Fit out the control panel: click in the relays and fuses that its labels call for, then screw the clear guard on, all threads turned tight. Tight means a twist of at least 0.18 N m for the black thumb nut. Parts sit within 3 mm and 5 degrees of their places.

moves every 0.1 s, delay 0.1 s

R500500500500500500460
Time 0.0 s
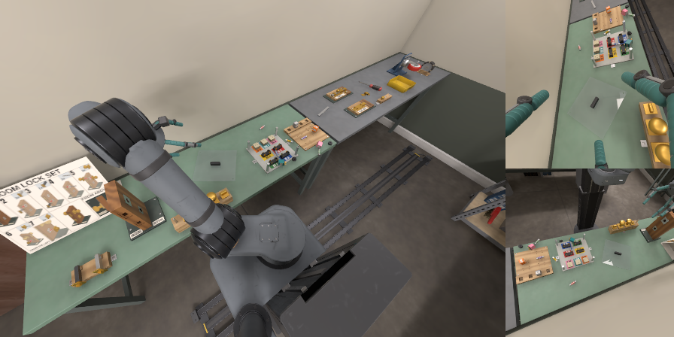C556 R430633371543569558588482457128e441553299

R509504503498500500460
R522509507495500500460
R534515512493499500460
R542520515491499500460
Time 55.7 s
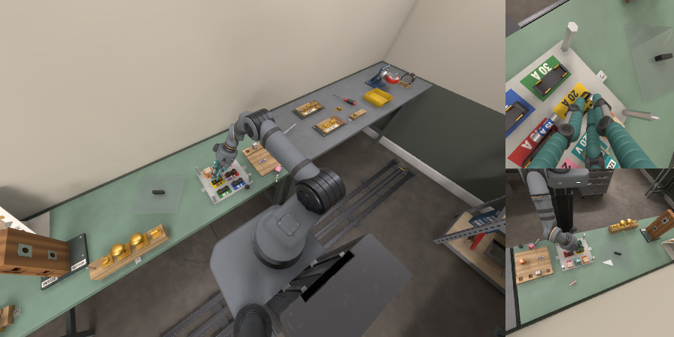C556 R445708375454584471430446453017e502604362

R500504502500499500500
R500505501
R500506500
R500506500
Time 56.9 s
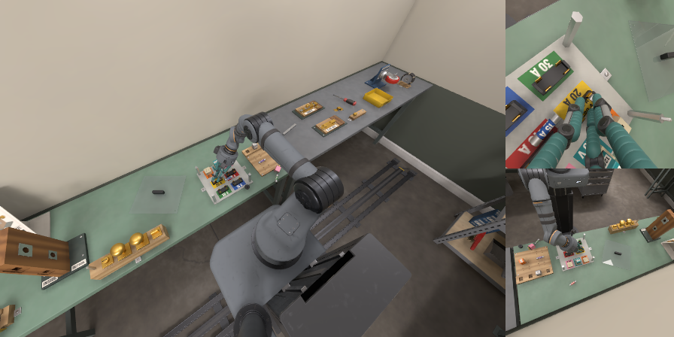C556 R445712376454583470431445453017e501609365

R500516501
R500518501
hold
R498502502500500499500
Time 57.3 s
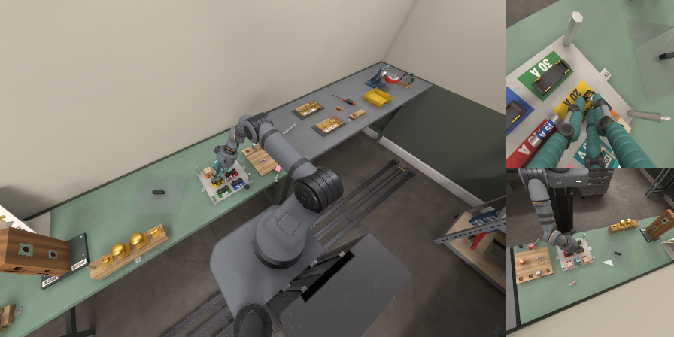C556 R444712377453583469431444453017e501610366

R499502501
hold
hold
hold
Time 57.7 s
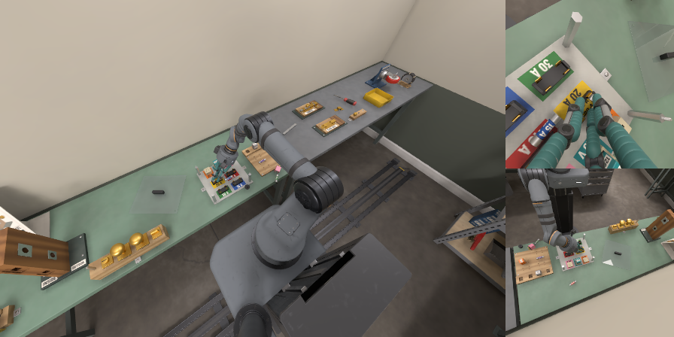C556 R445712376454583469431444453017e502609365

hold
R500501501502500499500
hold
R500500501
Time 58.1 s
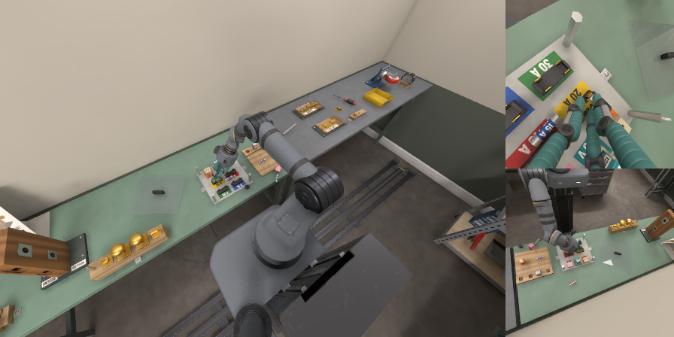C556 R445712376455584470431446453017e502608364

R500499501
hold
hold
R500499501500500500510
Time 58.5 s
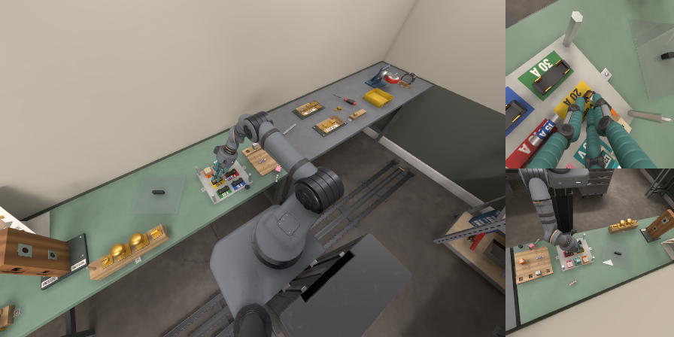C556 R445712376455584470431446453017e502608364

R500499501500500500507
hold
hold
hold
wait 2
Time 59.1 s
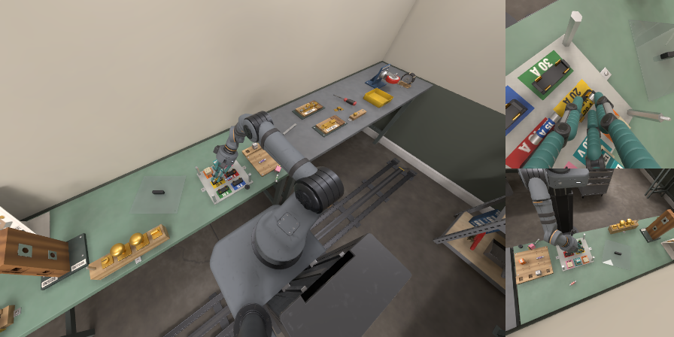C556 R445712376455584470431446453024e502608364

R504488501500502498500
R508477503499505495540
R509481504498512489540
R509493502497520483540
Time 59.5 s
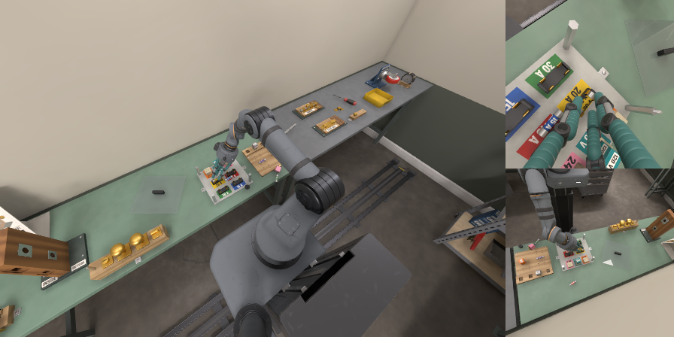C556 R448706377457586472425449458027e502602363

R509499502498524481540
R509499502499525481534
R510498502501527483500
R510498502503528485500e487482488
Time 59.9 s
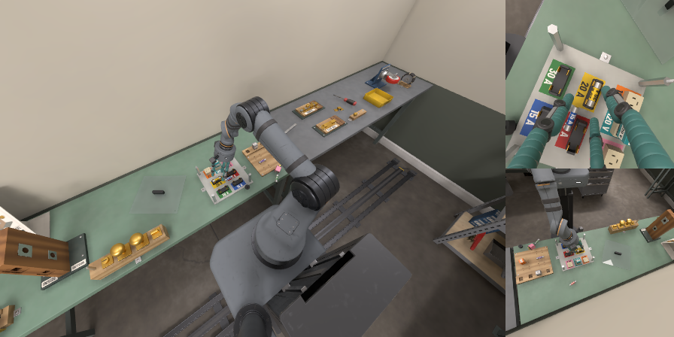C556 R452705378474595483404472491060e497592360

R510498501505530487500
R511498502507531490500
R510498502507531494500
R510498502508531497500
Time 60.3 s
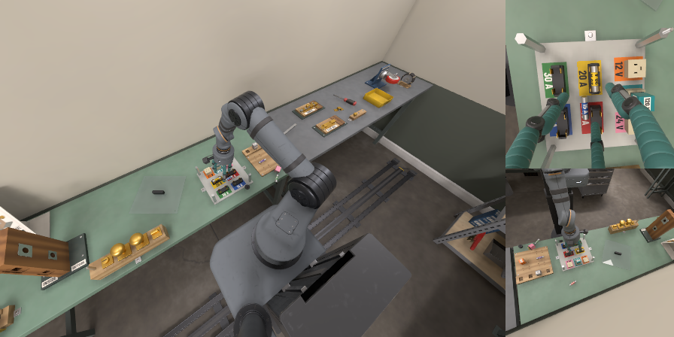C556 R456704379486599499407487534072e492584355

R510498502508530500500e501492485
R509497502507529503500
R508499502506527505500
R505504503504522506500
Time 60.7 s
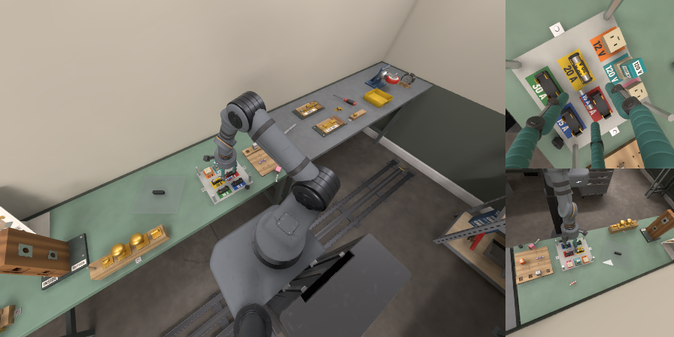C556 R460703380487598516430479569072e492580348

R503507503502515505500
hold
hold
R500500500500500500500
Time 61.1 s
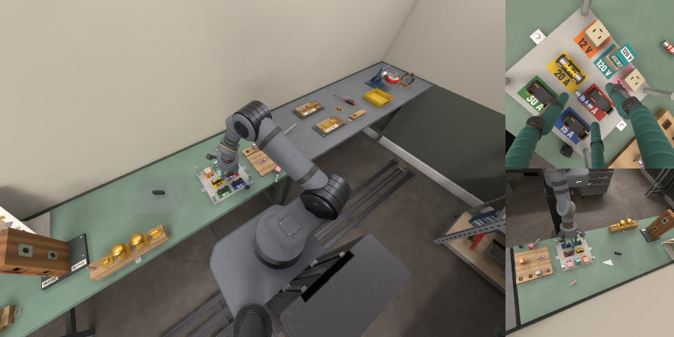C556 R461705381485596521445474579072e496584343

hold
hold
R499510502501500500500
R497520505
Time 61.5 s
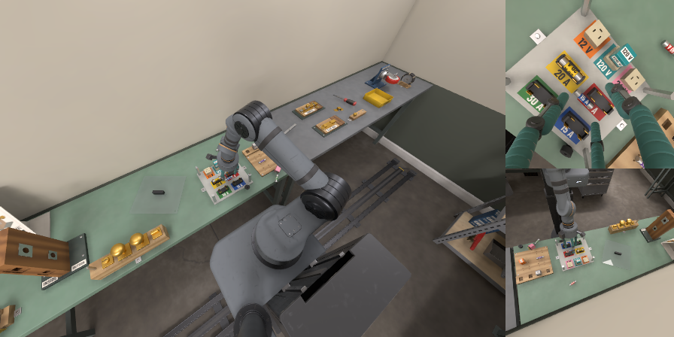C556 R461705381485596522445473579072e496584343

R497521506
R497518505
R498514504
R499510503
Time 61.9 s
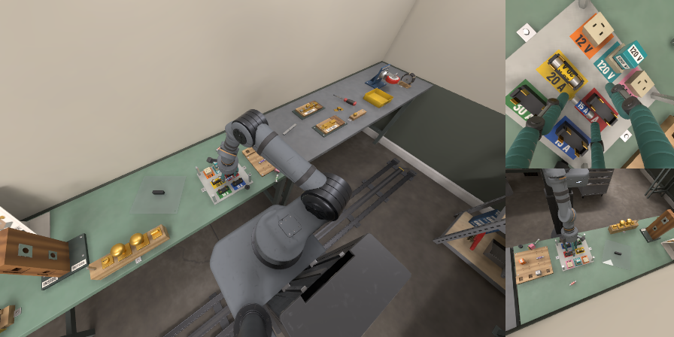C556 R460714383485596522445473579072e495592345

R500506501
R500502500500500500460
R499500500500500500460
R499500500500500500460
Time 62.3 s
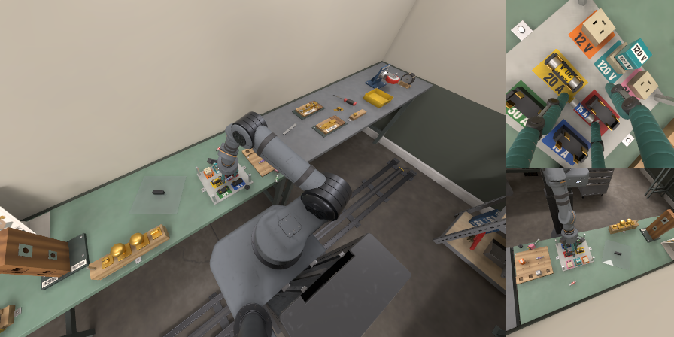C556 R460716383485596522445473579069e494595346

R500500500500500500460
R500500501500500500460
R500500500500500500460
R500500500500500500460
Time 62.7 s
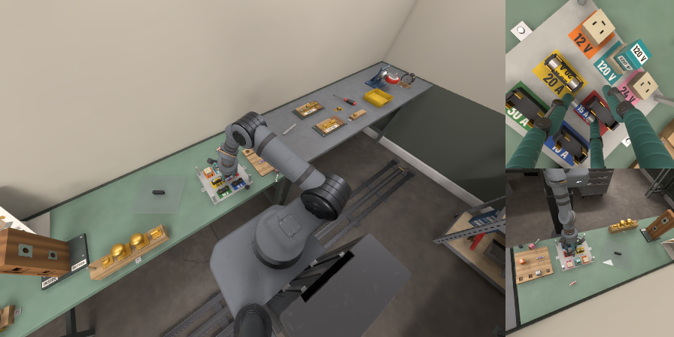C556 R460716383485596522445473579059e494595346

hold
hold
R500498500
R500495500
R500492499
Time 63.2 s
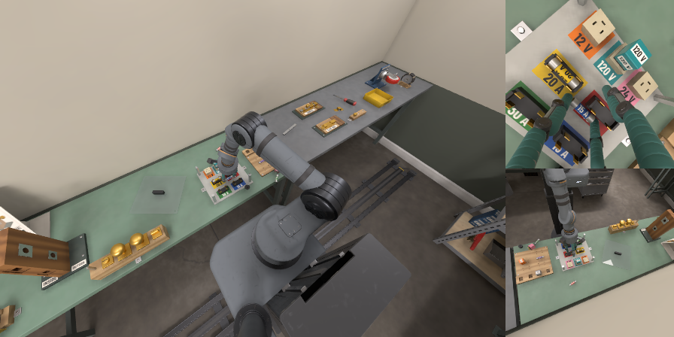C556 R460716383485596522445473579059e494595346

R500491499
R500494500
hold
hold
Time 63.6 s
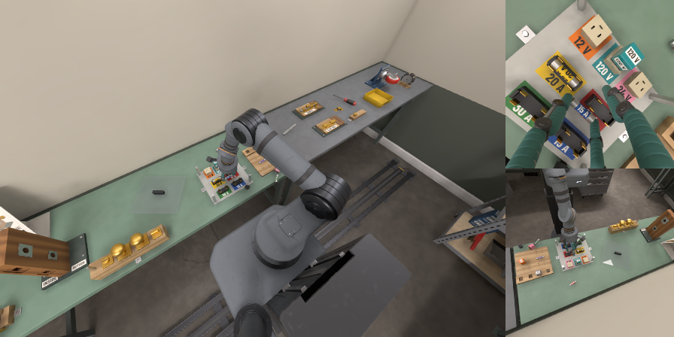C556 R460713383485596522445473579059e495592345

hold
hold
hold
R495489493
R488479484
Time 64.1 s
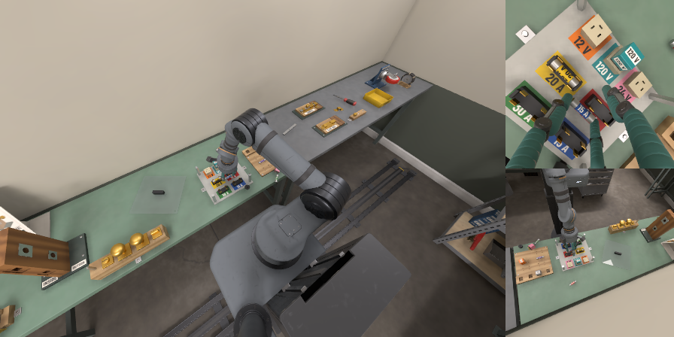C556 R460712383485596522445473579059e495592345

R475478477
R463484475
R453492479
R449498483500500500500
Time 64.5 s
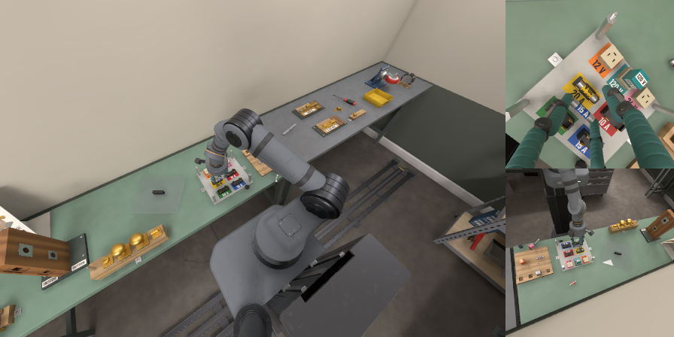C556 R447704374485596522445473579059e490587338

R448501486
R449504489
R449511495
R452517501
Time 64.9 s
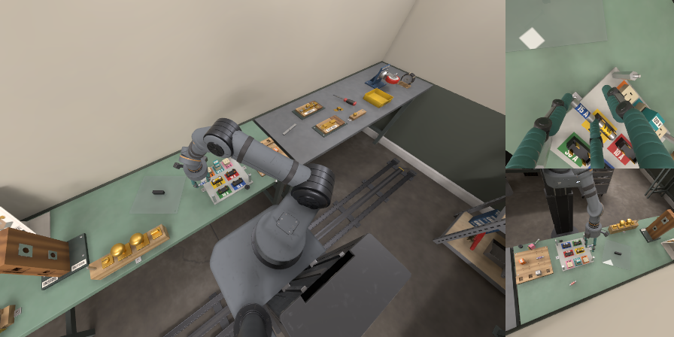C556 R424705368485596522445474579059e476592335

R465521506
R480521507
R492513505
R498504502
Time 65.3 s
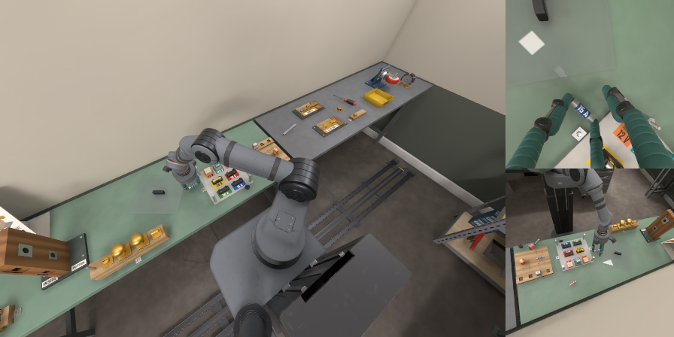C556 R411714369486597522445474579059e464604337

hold
hold
hold
hold
hold
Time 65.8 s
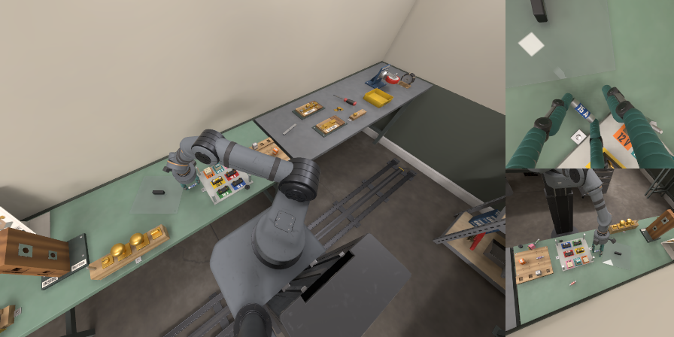C556 R411714370485596522445473579059e464605337

hold
R500502501
R500504501
R500504500
R500504500
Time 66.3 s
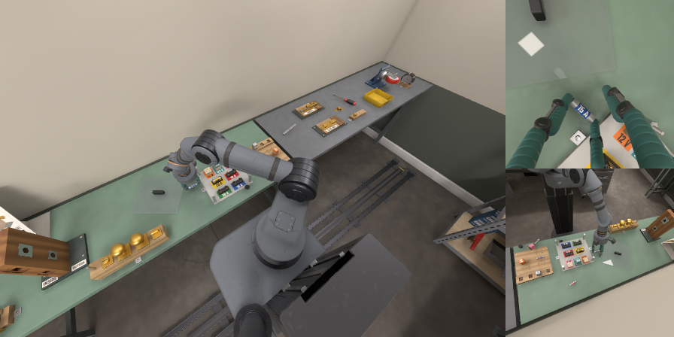C556 R411715370485596522445473579059e463605337

R500505500
R501505500
R500505500
R500505500
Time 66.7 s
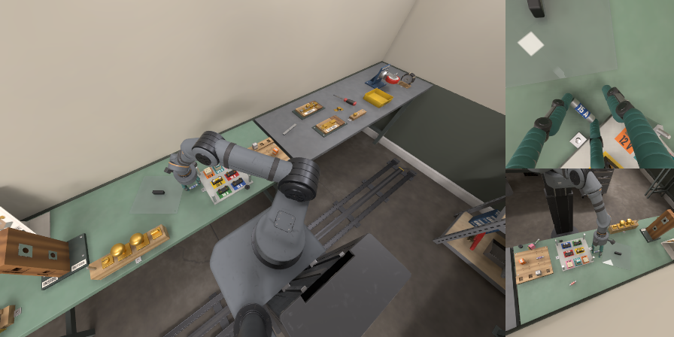C556 R411717370485596522445473579059e463607337

R500505500499501500500
R500504501
R500500500500500500500
hold
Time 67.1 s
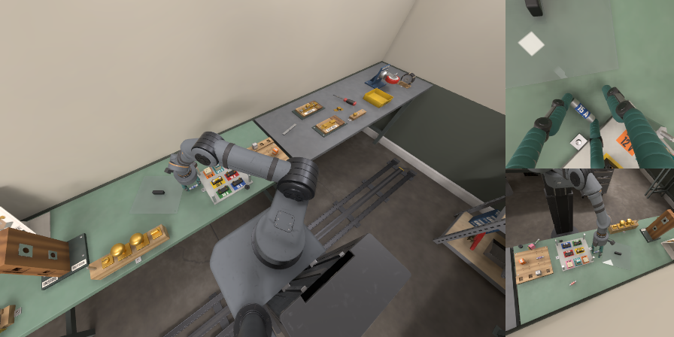C556 R410718370485597522446474580059e462608338

hold
hold
hold
hold
R500500500500500500510
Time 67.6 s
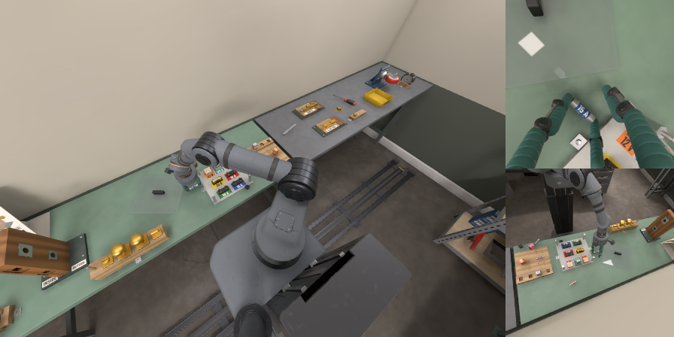C556 R411718370485596522446474580059e463608338

R500500500500500500508
hold
hold
hold
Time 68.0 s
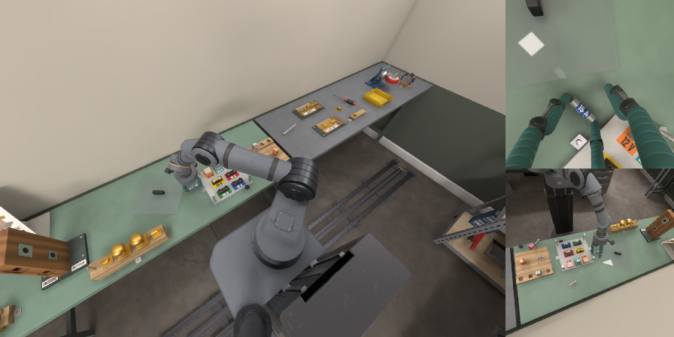C556 R411718370485596522446474580067e463608338

hold
R501487499501495498500
R502477497502488496462
R501481496503475491500
R500492497505464486500
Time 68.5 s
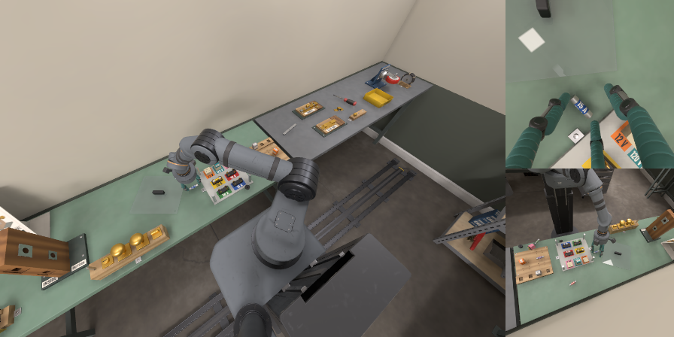C556 R411713369486596522438474574066e463603337

R497497498505459484500
R498499498504457484500
R498498498503457484500
R499498498502458484500
